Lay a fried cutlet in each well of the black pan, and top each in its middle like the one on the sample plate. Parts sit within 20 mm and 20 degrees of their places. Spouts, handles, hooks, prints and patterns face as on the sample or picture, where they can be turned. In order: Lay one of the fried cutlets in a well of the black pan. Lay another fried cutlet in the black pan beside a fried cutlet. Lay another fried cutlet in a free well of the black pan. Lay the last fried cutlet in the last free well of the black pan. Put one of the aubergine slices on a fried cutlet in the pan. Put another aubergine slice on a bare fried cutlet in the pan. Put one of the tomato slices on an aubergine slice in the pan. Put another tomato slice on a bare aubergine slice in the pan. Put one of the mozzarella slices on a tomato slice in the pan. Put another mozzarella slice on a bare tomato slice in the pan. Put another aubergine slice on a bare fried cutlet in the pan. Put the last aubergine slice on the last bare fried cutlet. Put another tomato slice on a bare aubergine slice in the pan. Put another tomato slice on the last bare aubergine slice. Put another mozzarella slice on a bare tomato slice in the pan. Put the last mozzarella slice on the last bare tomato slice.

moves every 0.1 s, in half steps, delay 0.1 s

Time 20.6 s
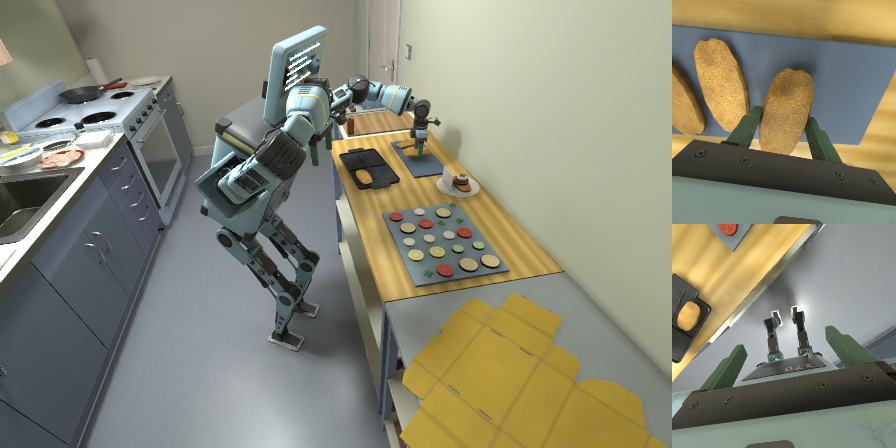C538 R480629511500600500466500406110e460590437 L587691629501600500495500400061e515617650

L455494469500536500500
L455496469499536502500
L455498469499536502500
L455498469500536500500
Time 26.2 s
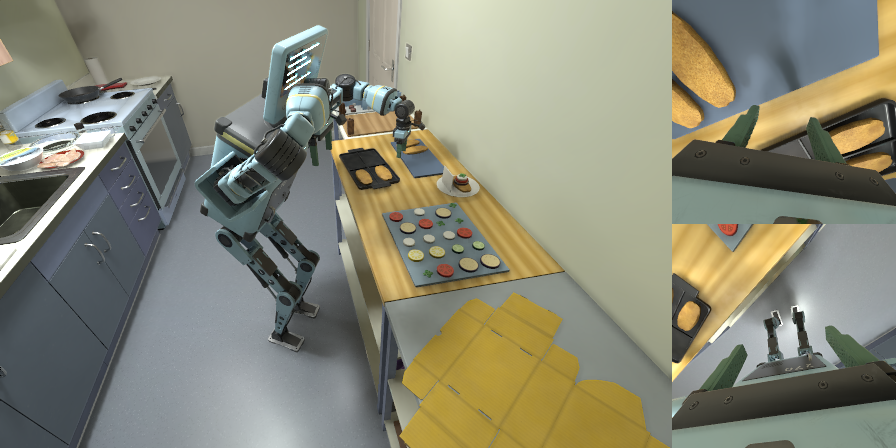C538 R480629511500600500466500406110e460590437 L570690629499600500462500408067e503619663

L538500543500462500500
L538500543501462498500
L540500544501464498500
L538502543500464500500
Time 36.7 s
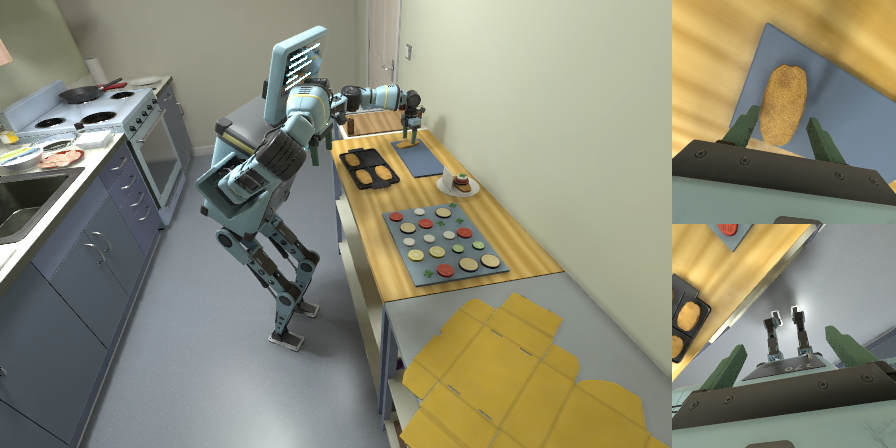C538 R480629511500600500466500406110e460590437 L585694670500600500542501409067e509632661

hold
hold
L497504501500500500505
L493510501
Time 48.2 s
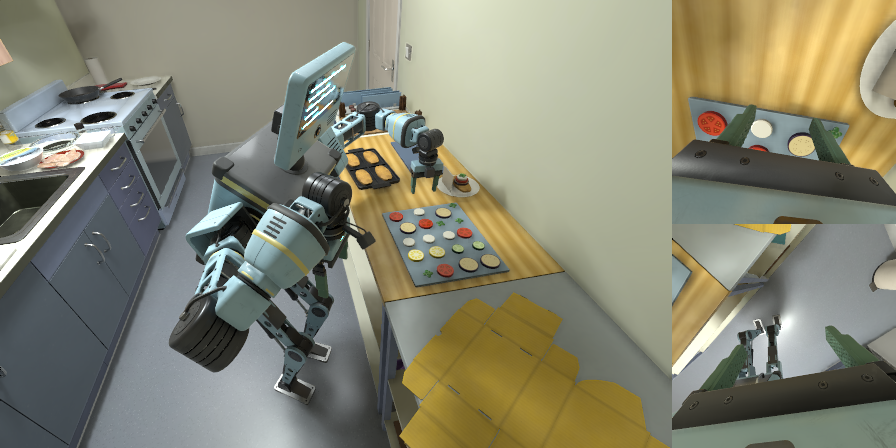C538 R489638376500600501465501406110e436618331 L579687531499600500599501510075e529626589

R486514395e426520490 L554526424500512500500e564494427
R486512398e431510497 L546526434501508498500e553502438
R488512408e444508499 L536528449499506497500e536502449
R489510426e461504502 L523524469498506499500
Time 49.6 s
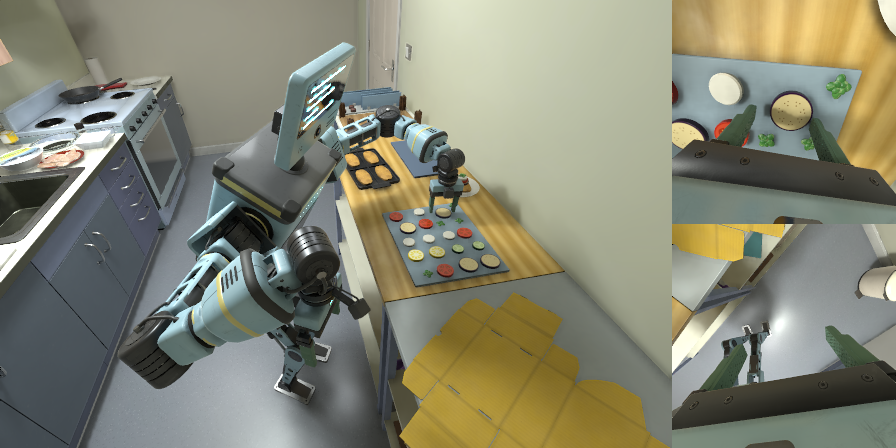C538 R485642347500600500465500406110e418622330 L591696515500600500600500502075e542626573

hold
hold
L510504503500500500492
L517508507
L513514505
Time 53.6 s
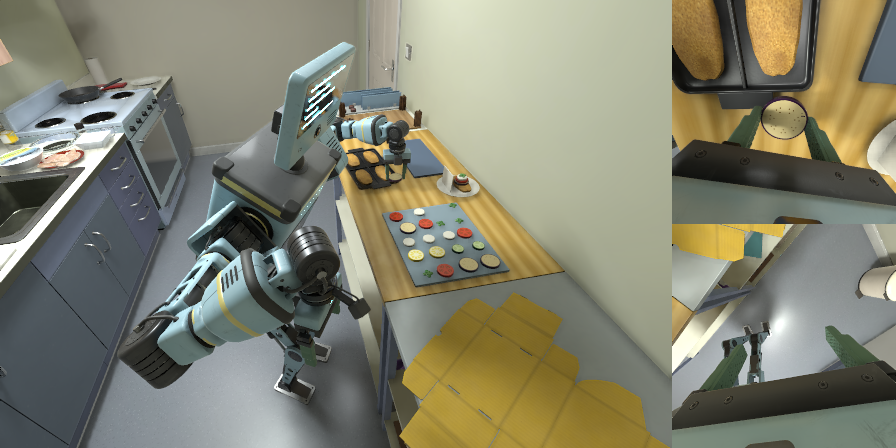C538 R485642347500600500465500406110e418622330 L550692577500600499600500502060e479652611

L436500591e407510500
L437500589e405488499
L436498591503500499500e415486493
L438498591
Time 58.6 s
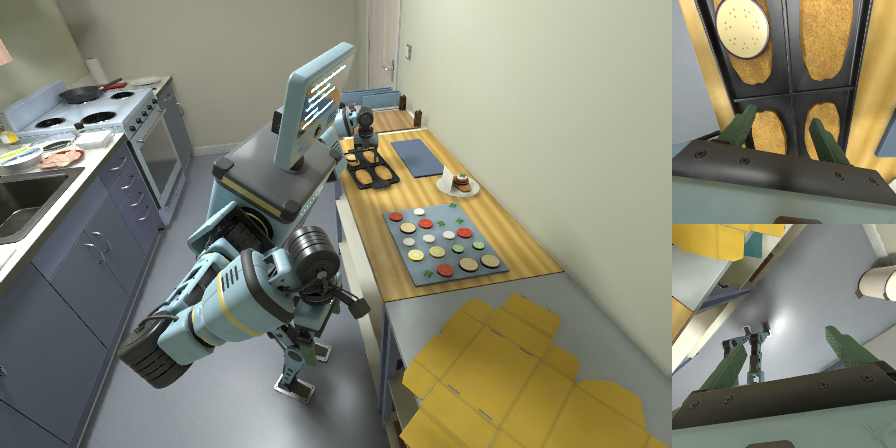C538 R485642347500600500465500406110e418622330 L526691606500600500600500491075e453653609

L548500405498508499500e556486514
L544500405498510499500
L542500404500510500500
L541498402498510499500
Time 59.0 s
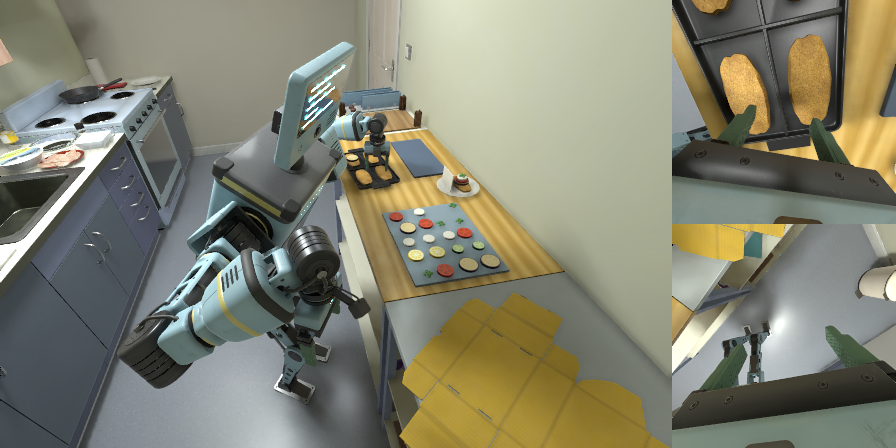C538 R485642347500600500465500406110e418622330 L537691586500600500599500484075e468650612

L538498403498510499500
L536500403500510500500
L533500400500510500500
L529500398498510499500
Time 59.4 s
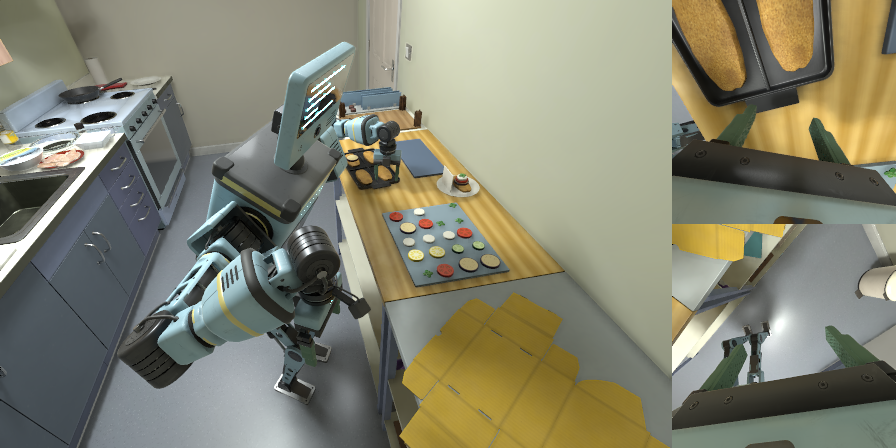C538 R485642347500600500465500406110e418622330 L545691564500600501597500477075e488645611

L525500398498508499500
L522500399499508502500
L520500398499510502500
L520500398498510499500
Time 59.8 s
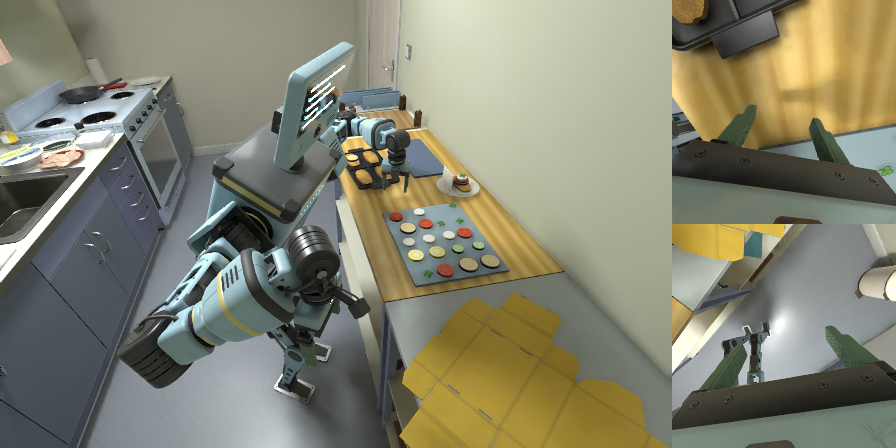C538 R485642347500600500465500406110e418622330 L550691541500600500595501470075e510637603

Re500500500 L517498396498510499500e593470441
L512498396498510499500
L510502396498510499500
L509504398500510500500
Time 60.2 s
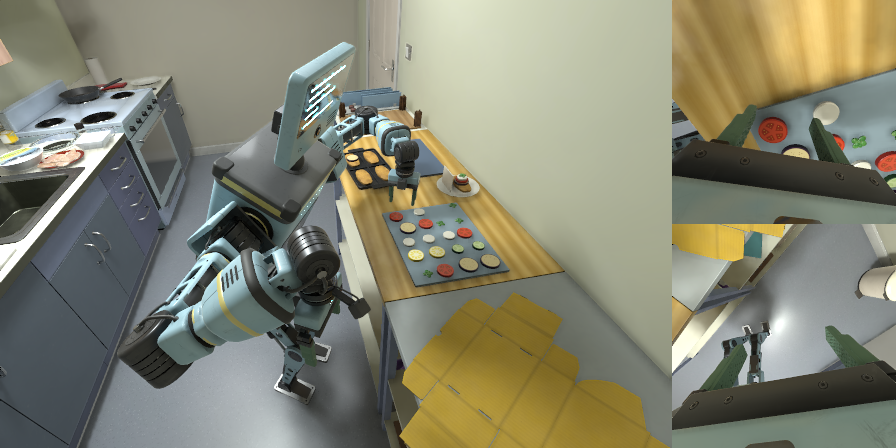C538 R485642347500600500465500406110e418622330 L554690518500600500593500463075e530630588

L505508405500508500500
L502512420498506499500e552496432
L501516442498506499500e534504453
L501520469e518500471
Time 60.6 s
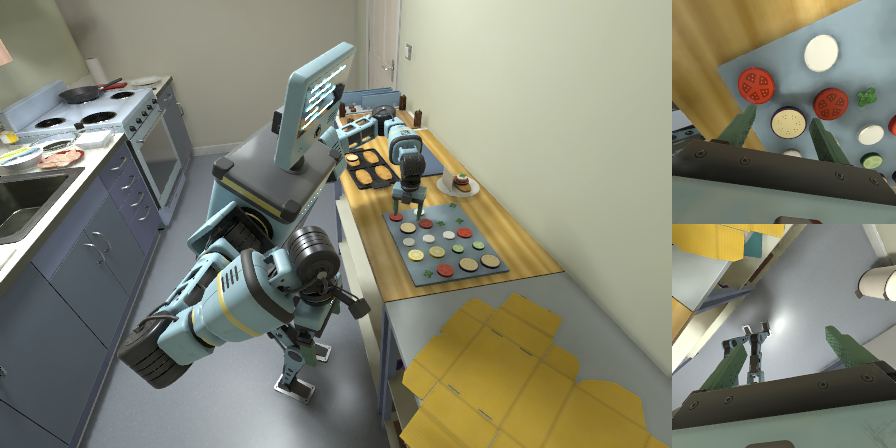C538 R485642347500600500465500406110e418622330 L555692499500600500591500457075e542628573

L499518488e508496486
L500508496
hold
hold
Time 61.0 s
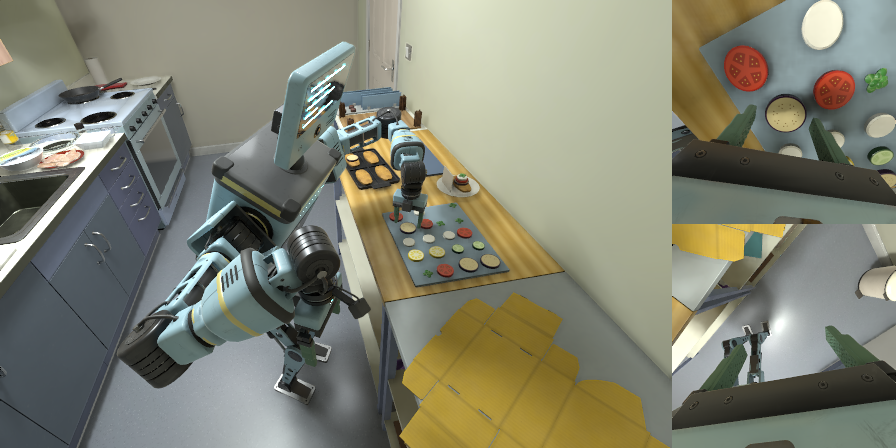C538 R485642347500600500465500406110e418622330 L555695496501600500590499457075e543627571

hold
L502504496499500502492
L505508491
L504516493
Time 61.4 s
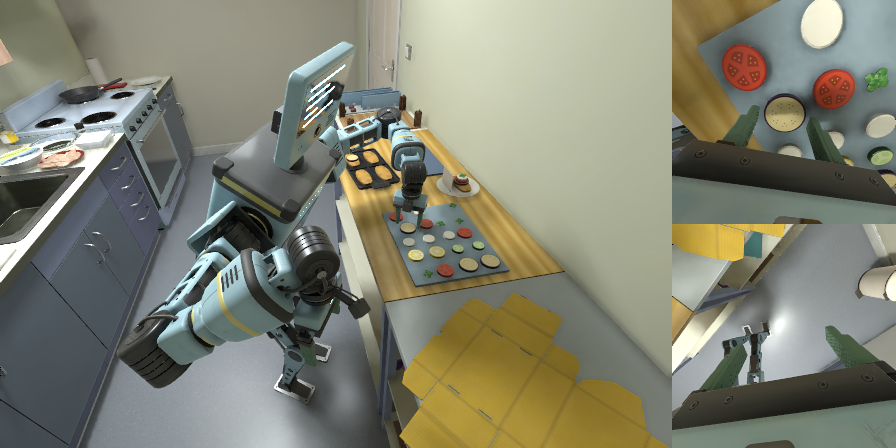C538 R485642347500600500465500406110e418622330 L556696495500600499590500457067e543627570

L501522498
L500518500
L500512500
Le502492496
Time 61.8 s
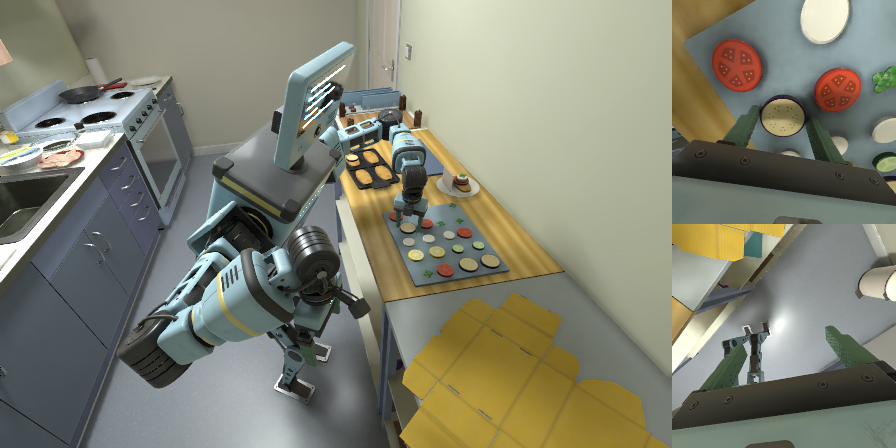C538 R485642347500600500465500406110e418622330 L556700495500600499590500457067e544629569

hold
hold
hold
L499502502
hold
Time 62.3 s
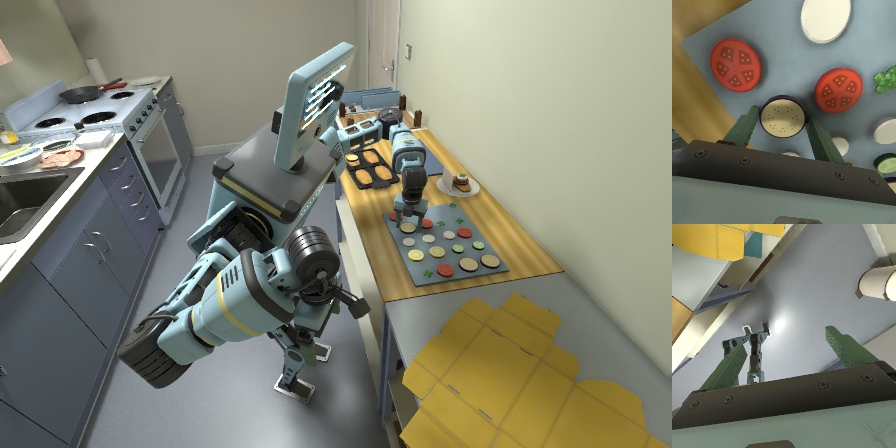C538 R485642347500600500465500406110e418622330 L556700495500600499590500457067e544628569

L500502500
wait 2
L500498500500500500492
L500496500
L500496500
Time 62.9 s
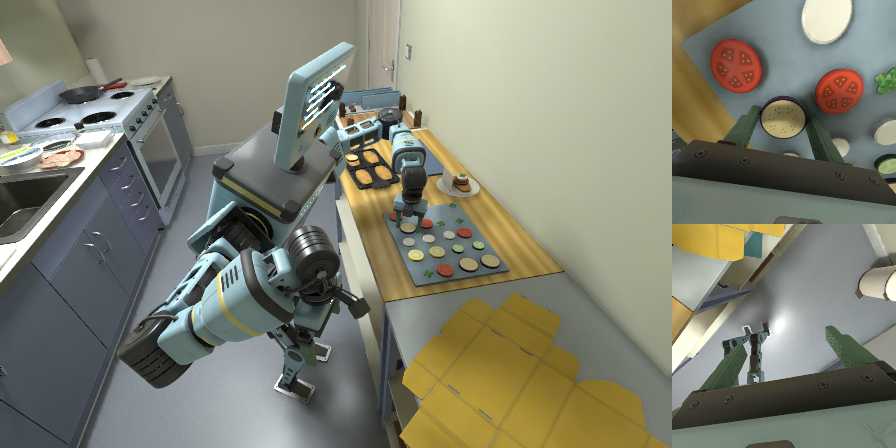C538 R485642347500600500465500406110e418622330 L556700495500600499590500457060e544627569

hold
hold
hold
hold
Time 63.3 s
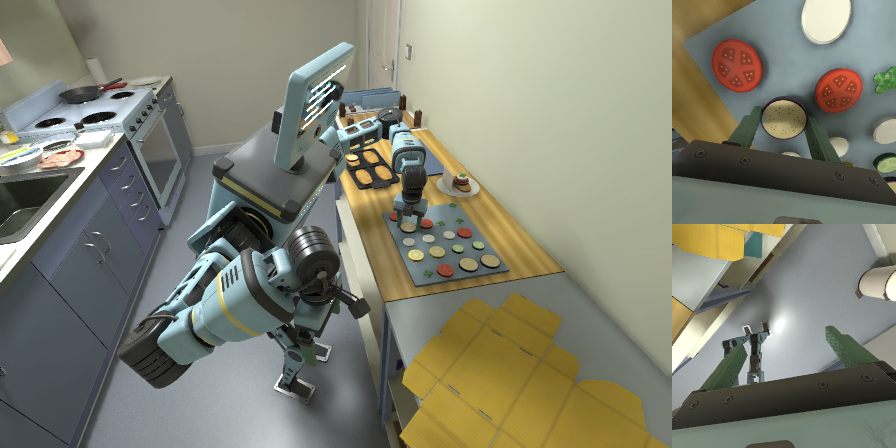C538 R485642347500600500465500406110e418622330 L556700495500600499590500457060e544627569

hold
L500480504
L501464514
L508464545
L509474577
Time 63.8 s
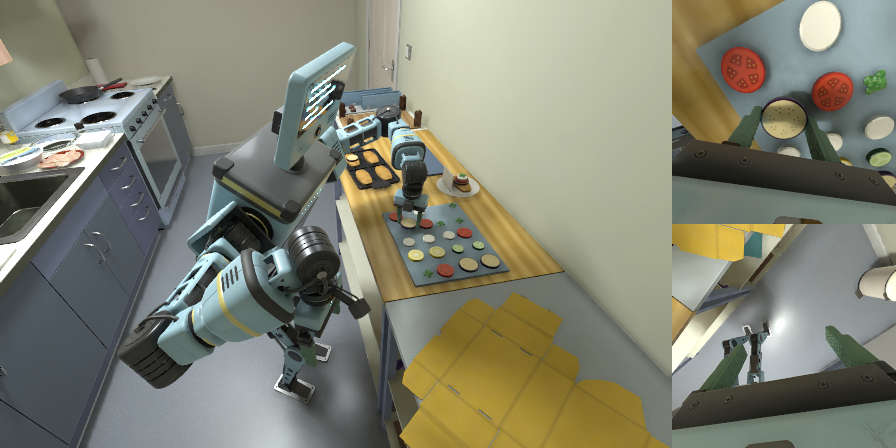C538 R485642346500600500465500406110e418622330 L556694499500600499590500457060e541625574

L506484599e440520583
L504492604e432528581
L498500601e428530575
L494500601
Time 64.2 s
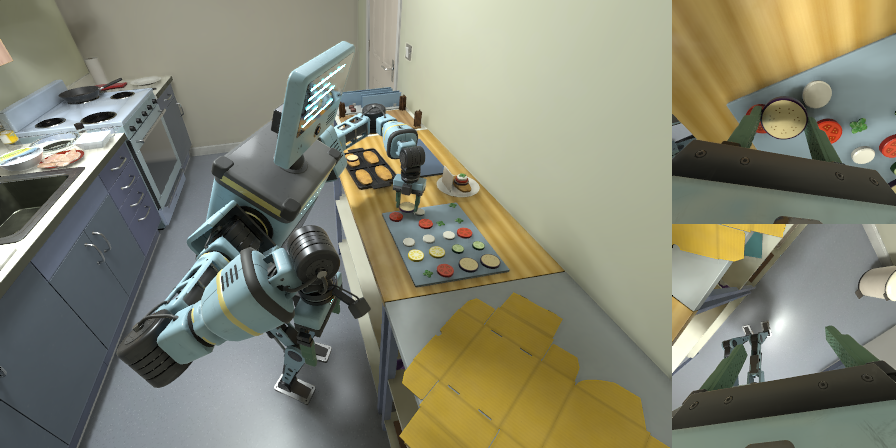C538 R485642347500600500465500406110e418622330 L557692521500600499590500457060e526631592

L487498602503500499500
L482500602
L477500599
L471500598
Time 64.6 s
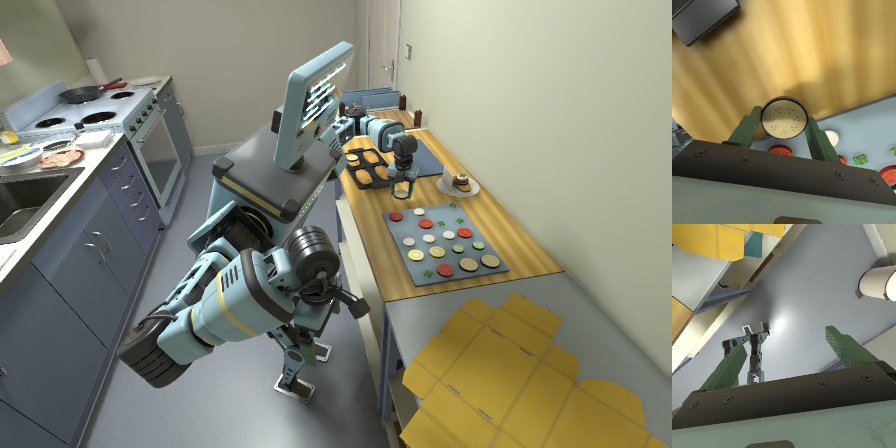C538 R485642347500600500465500406110e418622330 L553692544500600500590500457060e506638605

L463500596
L457500593
L452500590
L449500588e394536512
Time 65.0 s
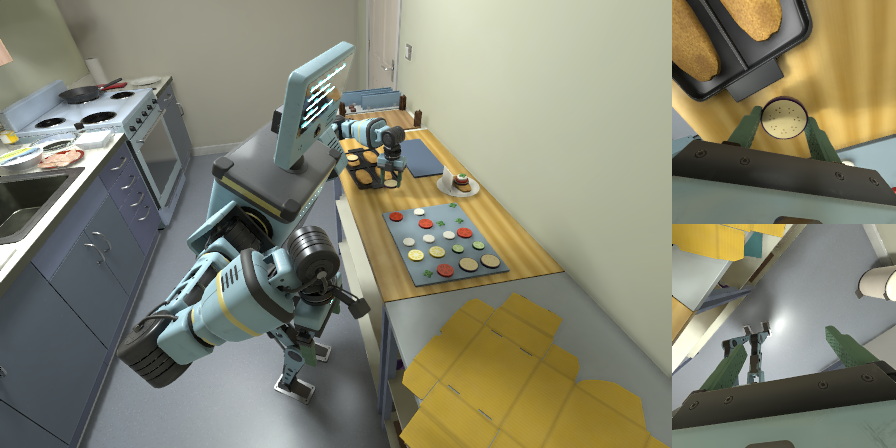C538 R485642347500600500465500406110e418622330 L544692564500600500590500457060e484649611

L444500584
L439500581e397516497
L435502576500500500500e396500492
L435504572
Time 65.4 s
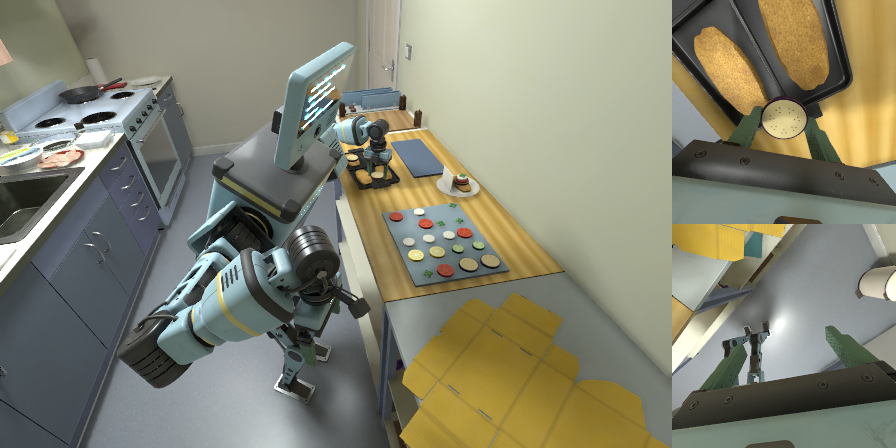C538 R485642347500600500465500406110e418622330 L530692583500600500590500457060e460653611

L441506559
L452510547
L469514529
L484516514
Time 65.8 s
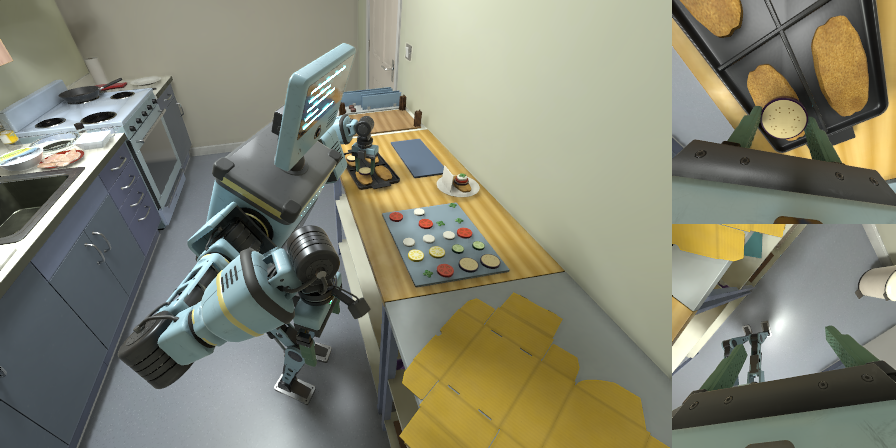C538 R485642347500600500465500406110e418622330 L520694593500600499590500457060e446655607

L493512505
hold
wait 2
L501502498
L504504497
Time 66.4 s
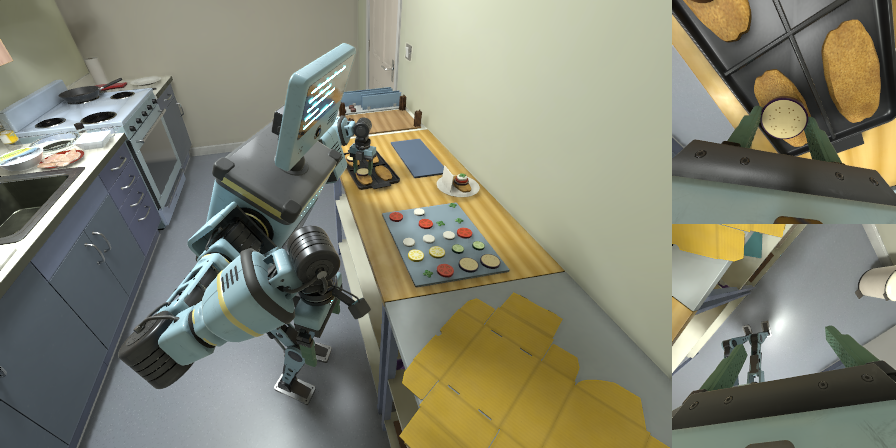C538 R485642347500600500465500406110e418622330 L519696594500600500590500457060e444656606

L504508497
L503510499
L501512498
L500512500
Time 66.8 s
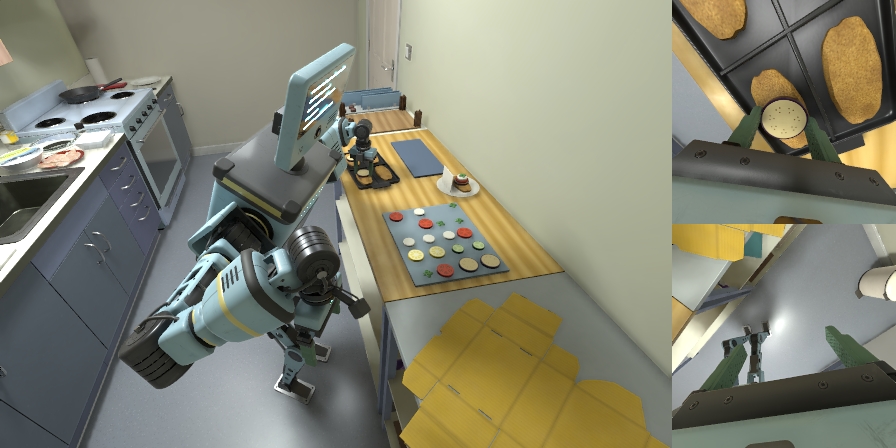C538 R485642347500600500465500406110e418622330 L519698593500600500590500457060e445656606

L500510500
L500500500
hold
hold
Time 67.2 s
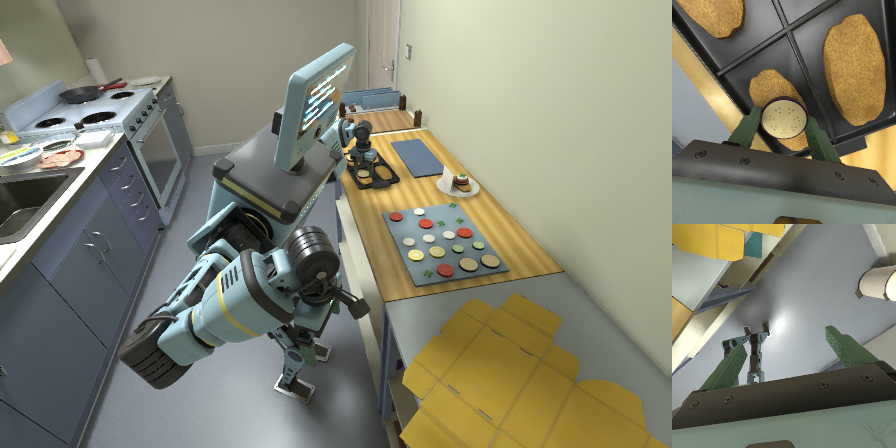C538 R485642347500600500465500406110e418622330 L519698593500600500590500457060e445656606

hold
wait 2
L500498500
hold
hold
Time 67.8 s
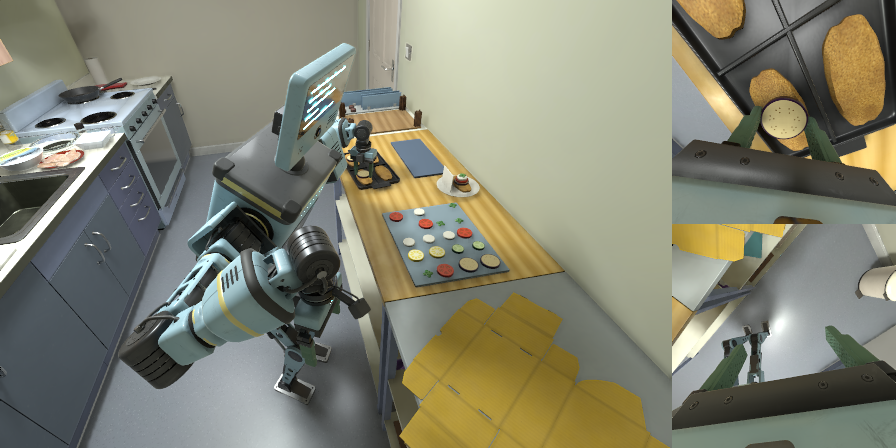C538 R485642347500600500465500406110e418622330 L519698593500600500590500457060e445656606

hold
L500500500500500500510
L500498500
hold
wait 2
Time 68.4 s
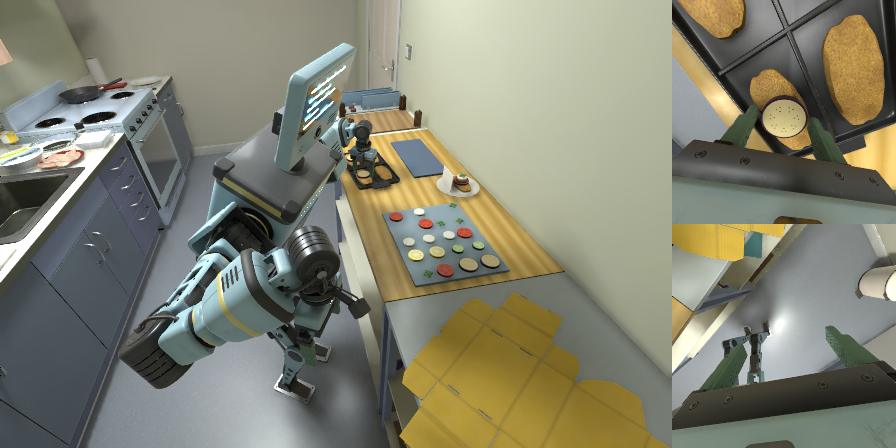C538 R485642347500600500465500406110e418622330 L519698593500600500590500457070e445656606

L500498500
L501488498
L505474496
L520470479
L546474452500502500500
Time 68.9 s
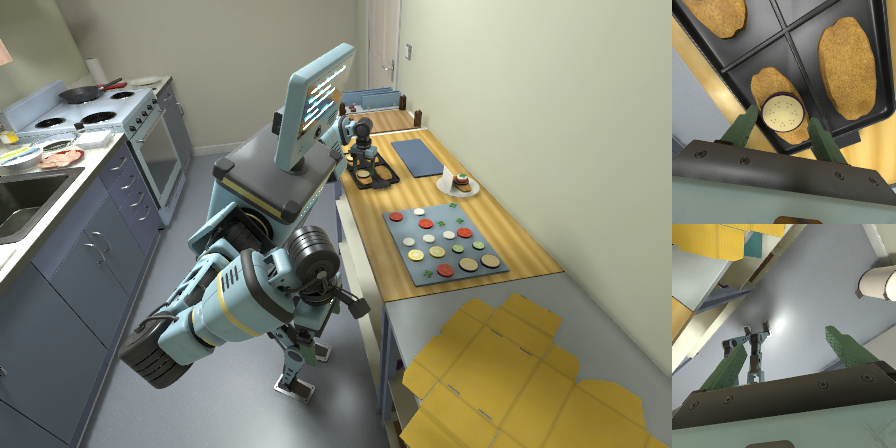C538 R485642347500600500465500406110e418622330 L521693591500600500590500457070e448655608

L563484432
L565492421500502500500
L560496417
L555498414500502500500
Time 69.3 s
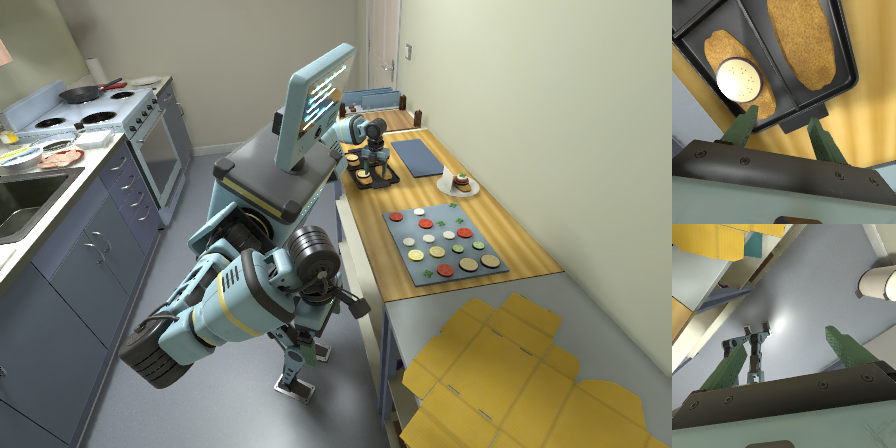C538 R485642347500600500465500406110e418622330 L535691574500600500590500455070e469651612

L548500410
L544502405500502500500
L536502403
L530500401
